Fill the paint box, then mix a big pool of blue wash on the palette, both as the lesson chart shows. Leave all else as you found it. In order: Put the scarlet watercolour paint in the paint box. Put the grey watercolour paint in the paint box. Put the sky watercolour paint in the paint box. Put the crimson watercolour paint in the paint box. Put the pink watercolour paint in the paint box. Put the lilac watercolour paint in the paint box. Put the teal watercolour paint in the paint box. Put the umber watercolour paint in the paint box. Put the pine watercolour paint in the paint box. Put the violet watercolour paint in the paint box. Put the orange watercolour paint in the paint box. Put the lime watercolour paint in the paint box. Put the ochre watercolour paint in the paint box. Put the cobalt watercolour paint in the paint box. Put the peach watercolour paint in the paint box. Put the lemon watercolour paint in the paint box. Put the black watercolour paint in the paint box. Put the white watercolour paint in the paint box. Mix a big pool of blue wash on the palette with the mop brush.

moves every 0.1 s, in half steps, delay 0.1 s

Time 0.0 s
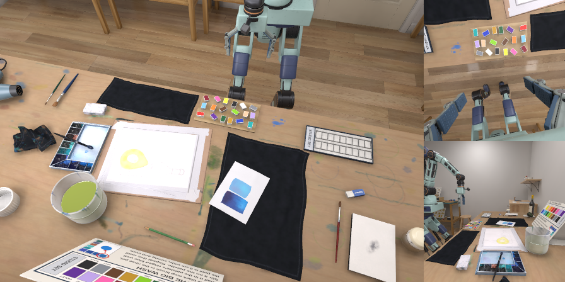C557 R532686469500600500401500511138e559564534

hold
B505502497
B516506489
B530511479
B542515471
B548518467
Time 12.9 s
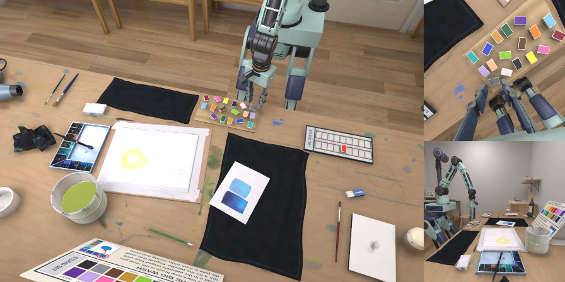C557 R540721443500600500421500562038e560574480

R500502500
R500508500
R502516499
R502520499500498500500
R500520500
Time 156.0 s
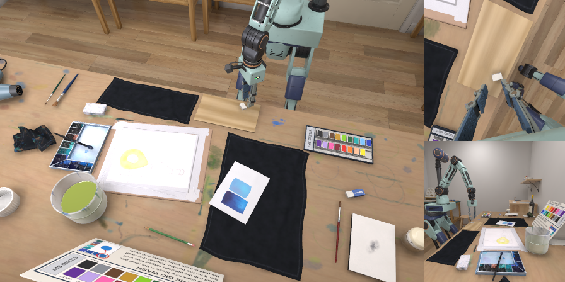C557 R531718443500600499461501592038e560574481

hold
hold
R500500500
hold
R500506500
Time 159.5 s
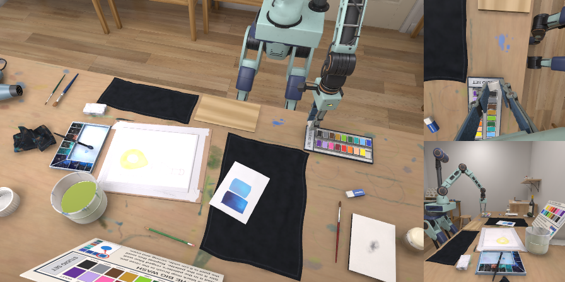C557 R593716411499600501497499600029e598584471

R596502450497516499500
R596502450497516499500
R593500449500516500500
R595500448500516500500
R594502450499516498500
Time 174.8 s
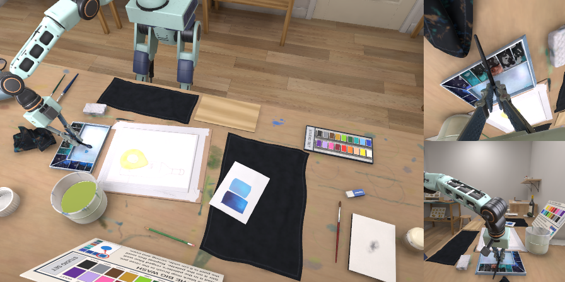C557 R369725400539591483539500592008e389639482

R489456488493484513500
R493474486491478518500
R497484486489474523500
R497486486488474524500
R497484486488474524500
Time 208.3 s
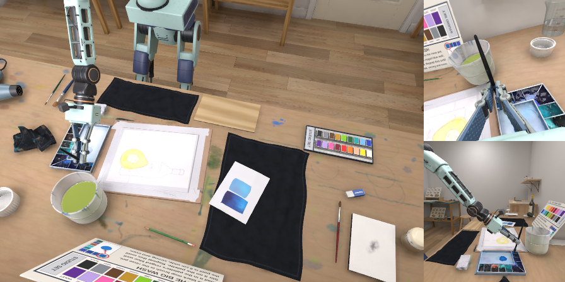C557 R385713374487562422401500516008e399606489

R491492531
R485506541
R484520553e463494525
R488530560e461498524
R487524554
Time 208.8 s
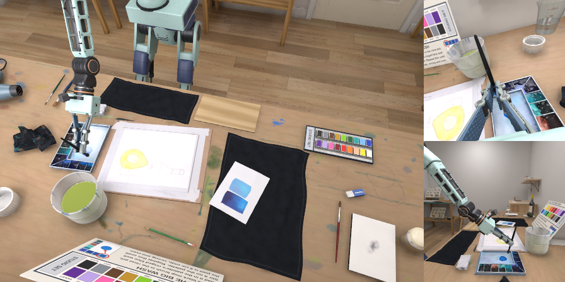C557 R382714386487561422401500516008e394602494

R481516543
R468508525
R459504503
R467502479
R484500463
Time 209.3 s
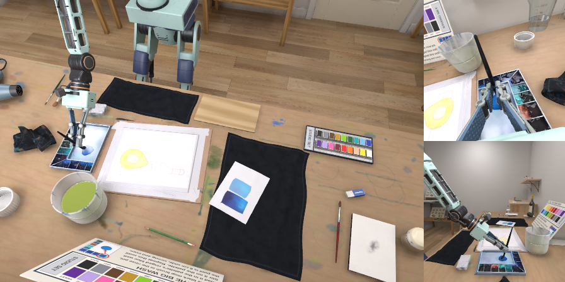C557 R374717392488562422401500516008e385603499

R506498463
R527500473
R538500494
R539500514
R521498532
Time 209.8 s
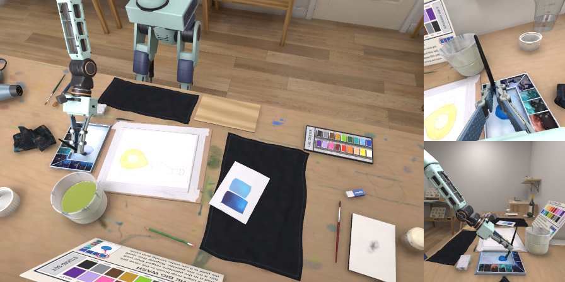C557 R379717387487562422401500516008e389605495

R499500538
R475500531
R462500514
R463502489
R474500471
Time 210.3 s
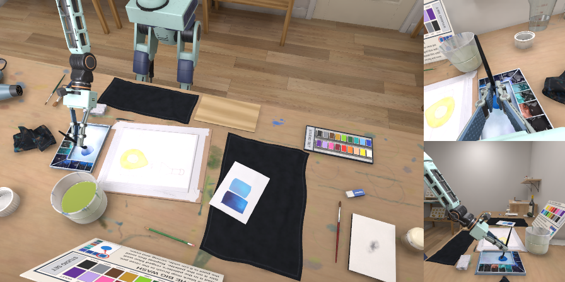C557 R375717393487562422401500516008e387602499

R496500462
R519500466
R535500485
R538500505
R526498525
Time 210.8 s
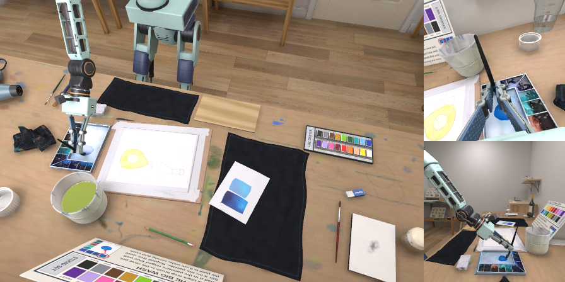C557 R378717386488562422401500516008e389605495

R514500536
R505500527
hold
hold
hold
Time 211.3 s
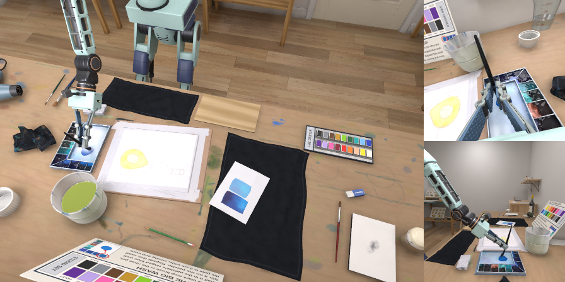C557 R381717392487562422401500516008e391602496

hold
hold
R501484497
R502466495
R506444477
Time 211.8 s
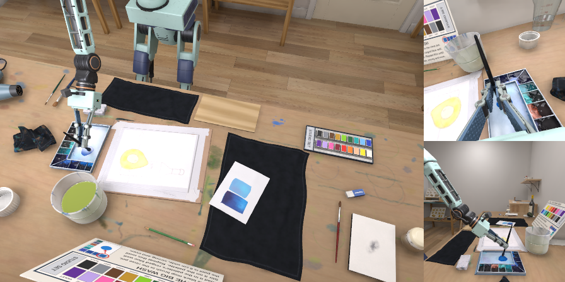C557 R381715391487562422401500516008e391601497

R510432457
R512426440
R514428430
R516430425
R516430425
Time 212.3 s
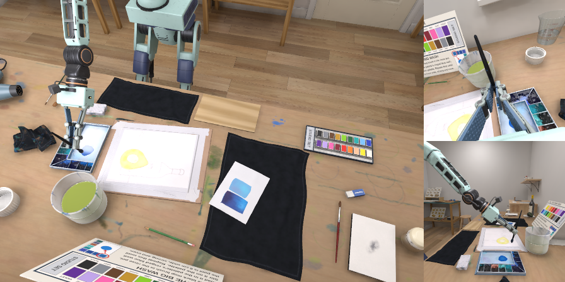C557 R384696377488562422401500516008e400595497

R516432425
R516440420
R518458410
R519478405
R520500402
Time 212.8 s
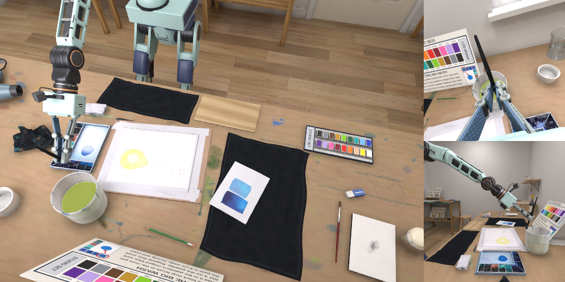C557 R389681354488562423401500516008e412600488

R518522410
R511558441
R505588470
R500600491
R497596499
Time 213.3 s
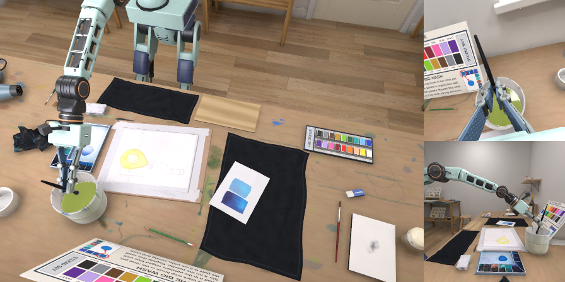C557 R393694337487562422401500516008e418625475

R496572502
R498546501
R500520500
hold
hold
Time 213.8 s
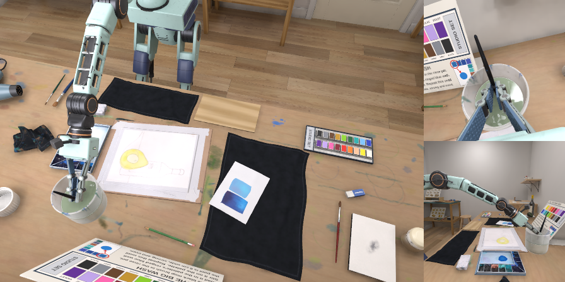C557 R393708337487561422401500516008e417635473

hold
hold
R500498500
R500486500
R500468500
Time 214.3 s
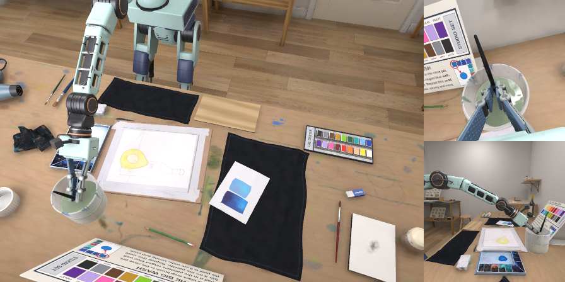C557 R393708337487561422401500516008e417635473

R501440502
R499416503
R499404507
R496406515
R491432545
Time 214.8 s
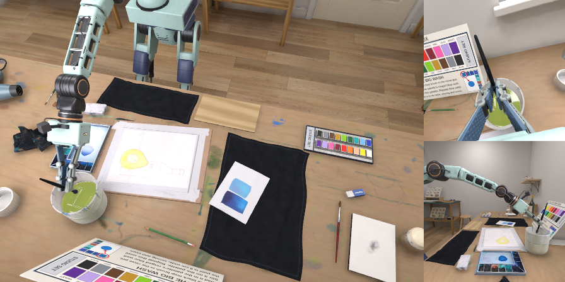C557 R392688338487561422401500516008e417623476

R484460575
R480486593
R480504598
R482530590
R487554576
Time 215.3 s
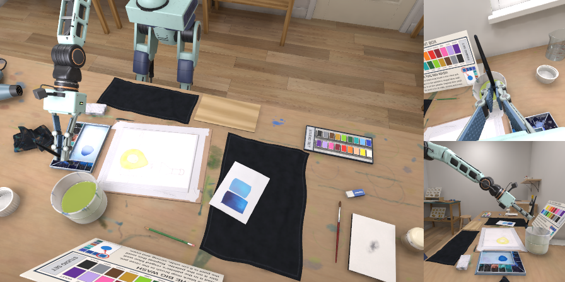C557 R388681361487561422401500516008e412598490

R489578557
R490590538
R493594526
R496586520
R499564512
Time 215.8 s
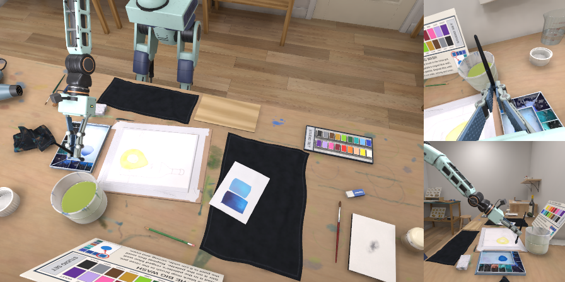C557 R385703373487561422401500516008e402599492

R500540504
R500520500
R500506500
hold
hold
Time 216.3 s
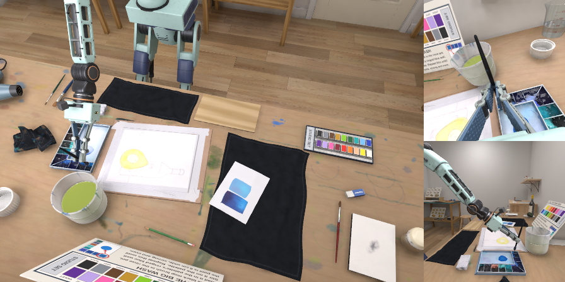C557 R385711374487562422401500516008e400605489

R500510500
R500520500
R497524495
R496518488
R498510483
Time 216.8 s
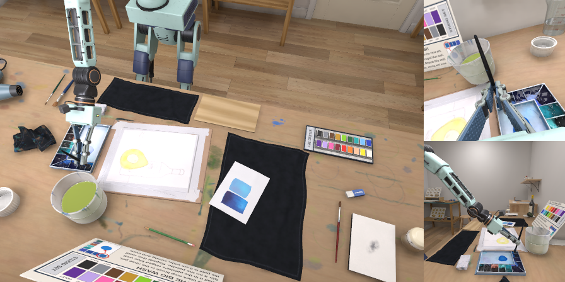C557 R385715373487561422401500516008e399607488

R498506483
R498498496
R503500514
R504500521
R502500517
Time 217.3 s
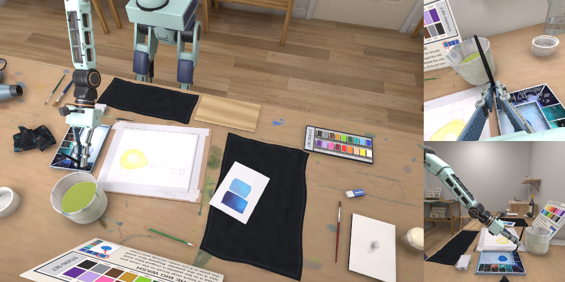C557 R385716373487561422401500516008e399609487

R499500503
R498500487
R496500479
R497500481
R499500498
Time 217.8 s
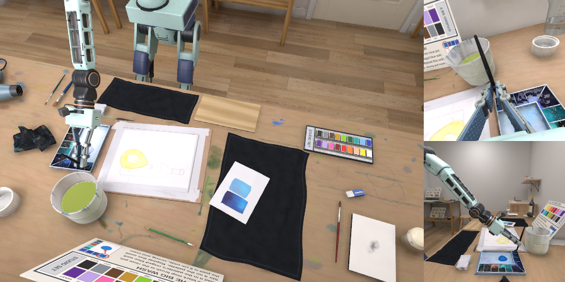C557 R384716371487562422401500516008e399609487

R503500514
R504498521
R502500517e493492508
R501502502e495500503
R498500487e500508496
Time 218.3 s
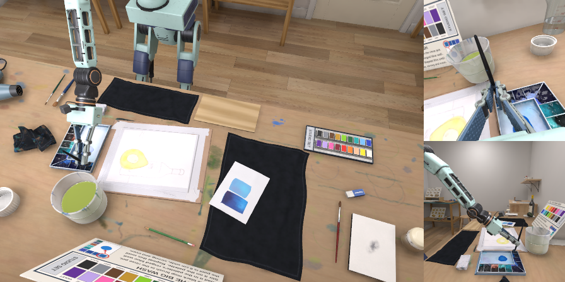C557 R385716374487561422401500516008e399608488

R498500479e503512492
R497500481
R499500498
R503500514
R503498519
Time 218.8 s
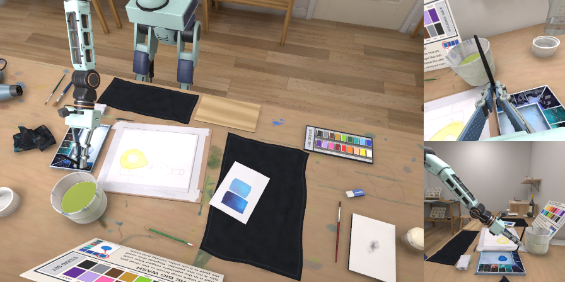C557 R384716372487562422401500516008e399610487

R503498519
R503490510
R499478503
R497478508
R496482520
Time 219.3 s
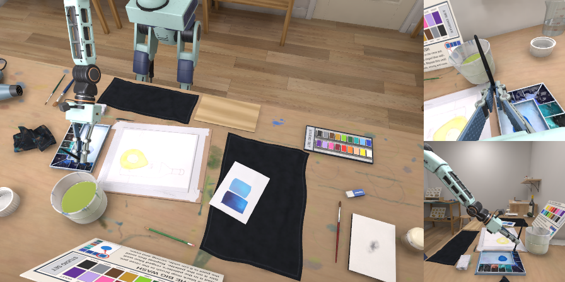C557 R385713375487562422401500516008e398606489

R492494533
R486506543
R487520554
R490528561
R486524556
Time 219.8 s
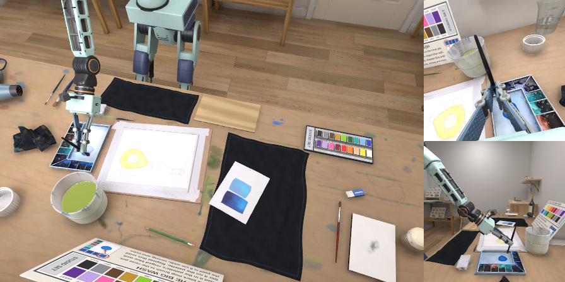C557 R382714387487561422401500516008e394602494

R480516544
R467508523
R459504503
R465500480
R482500464
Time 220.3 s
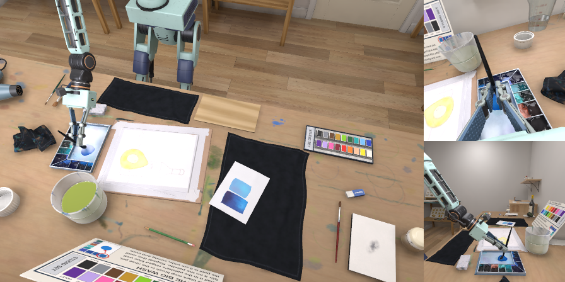C557 R374717393488562422401500516008e386602499

R508500462
R529500469
R538500492
R539500514
R522500534
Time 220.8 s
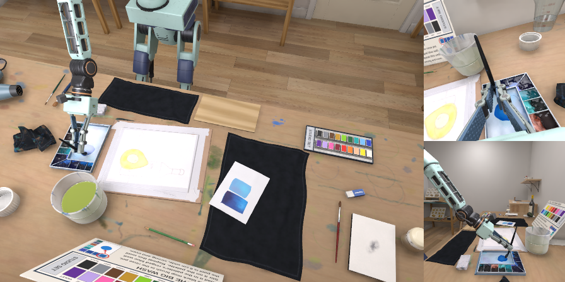C557 R379717387487562422401500516008e390605495

R501500542
R476500532
R460500514
R461500489
R471500470
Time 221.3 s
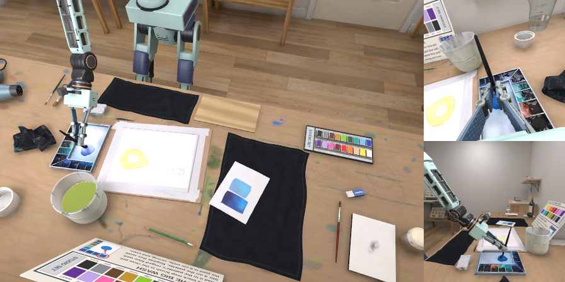C557 R375717394487562422401500516008e387602499

R496500462
R520500463
R537500484
R541500502
R525498505
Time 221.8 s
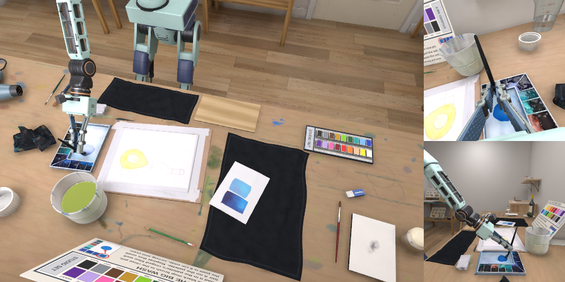C557 R378717387487562422401500516008e389605495

R508500503
hold
hold
hold
hold
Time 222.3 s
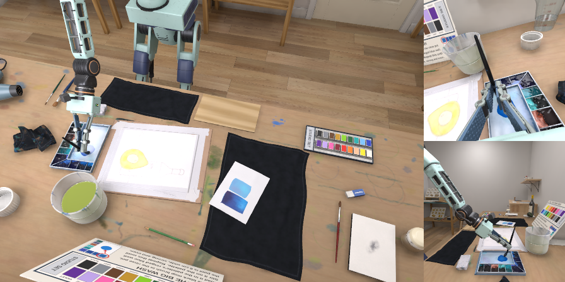C557 R380717387487562422401500516008e392603494

R501486497
R502468495
R505446479
R508430462
R511424445
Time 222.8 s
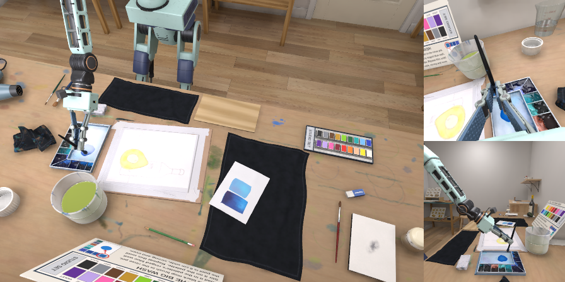C557 R381708384488561422401500516008e394600496

R515426436
R517426431
R517428431
R516432429
R518442424
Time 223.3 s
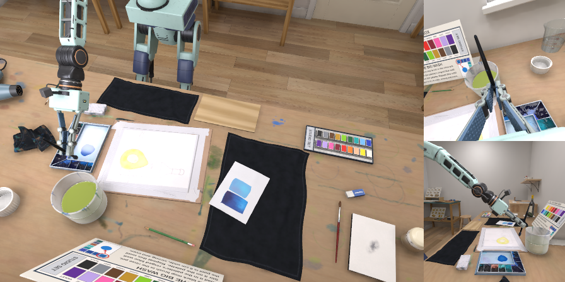C557 R385688366488562422401500516008e406596493

R518458415
R518480408
R520504407
R518528417
R512560444
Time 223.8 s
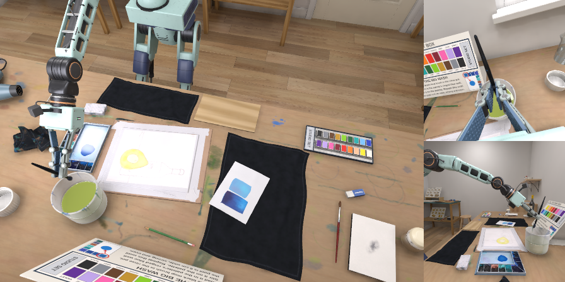C557 R391682342488563423401500516008e416611481

R504588473
R500596491
R497592499
R496570502
R498544501
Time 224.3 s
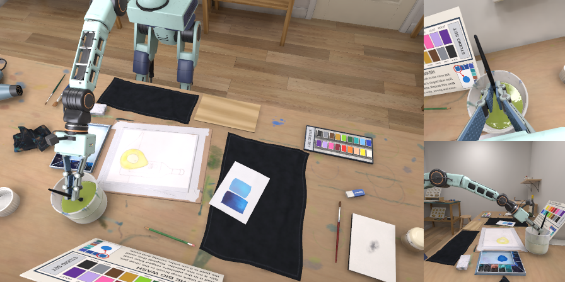C557 R392702336487562422401500516008e417633473

R501520502
hold
hold
hold
hold
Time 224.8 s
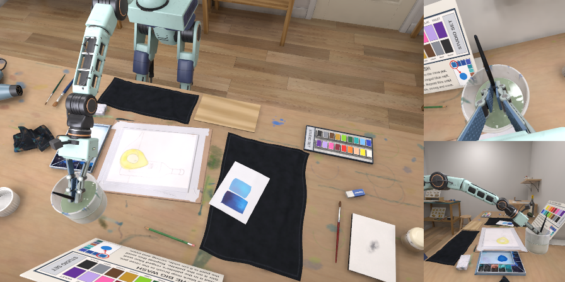C557 R392708337487561422401500516008e416636473

R500498500
R500486500
R500468500
R500438500
R501418502
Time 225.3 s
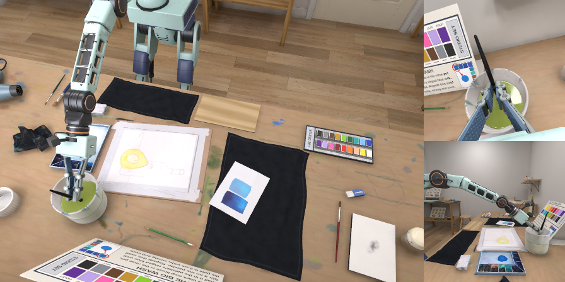C557 R392703337487561422401500516008e417634473

R499404507
R495406516
R489434546
R485464577
R482484594
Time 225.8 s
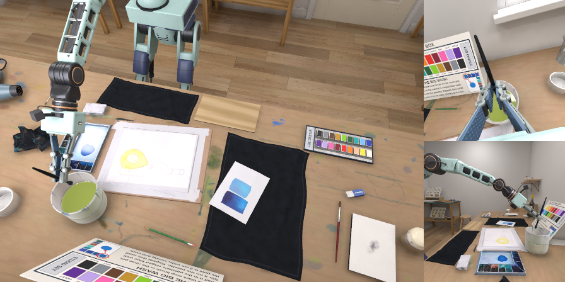C557 R391681344487561422401500516008e417615479

R483502596
R483530591
R486554579
R489576559
R491590540
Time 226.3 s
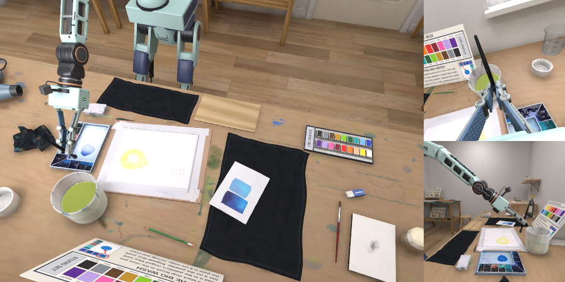C557 R386688368487561422401500516008e408595493

R494594528
R495586521
R497566513
R500540504
R500520500
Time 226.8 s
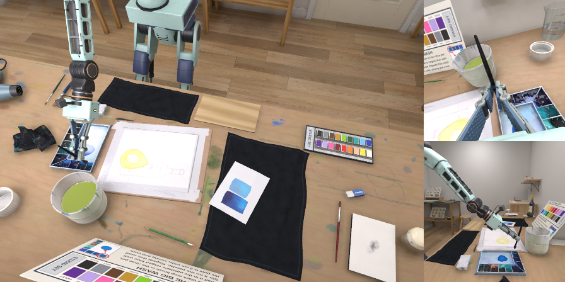C557 R385709374487561422401500516008e400603490

hold
hold
hold
R500510500
R500522500
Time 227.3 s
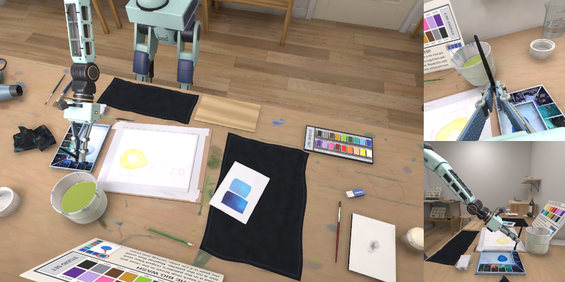C557 R385711374487562422401500516008e400605489

R499524494
R497518486
R497510481
R497506486
R499498498
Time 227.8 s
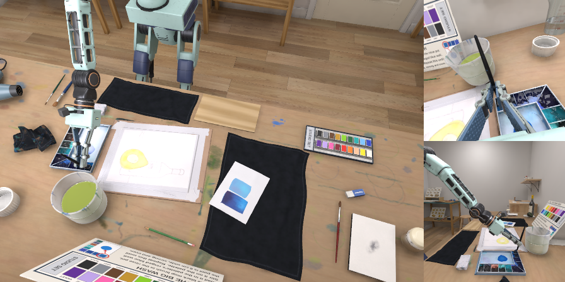C557 R384716371487562422401500516008e399609487

R502500513
R503500519
R502500517e491490509
R499500503e495498503
R498500487e500508496
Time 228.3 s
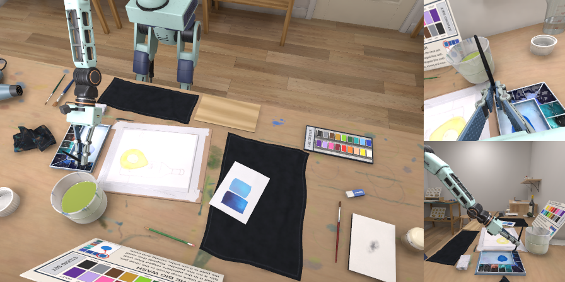C557 R384716374487561422401500516008e399608488

R499500480e503512492
R498500483
R498500496
R502502513
R504498521
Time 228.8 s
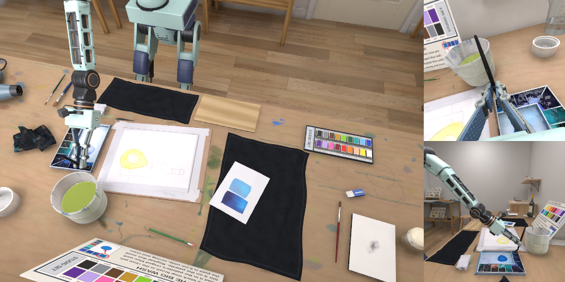C557 R384716371487562422401500516008e399610486

R503500519
R501500502
R497500486
R496500479
R498500483
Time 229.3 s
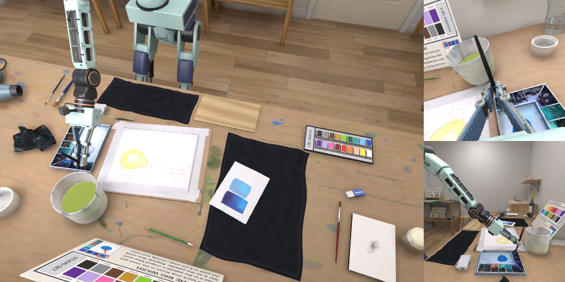C557 R384716372487562422401500516008e398609487

R501500497
R502500513
R501500520
R503498519
R503488510
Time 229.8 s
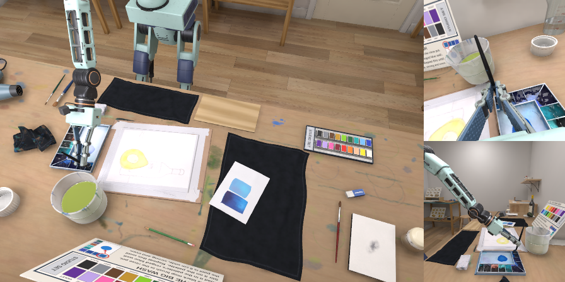C557 R384716374487562422401500516008e399609487

R499478503
R498478510
R497484521
R492494533
R489506544
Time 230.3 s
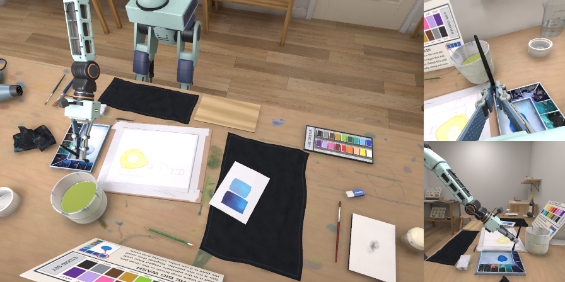C557 R384711378487562422401500516008e398604490

R489518555
R490528561
R486524556
R478516545
R467508523
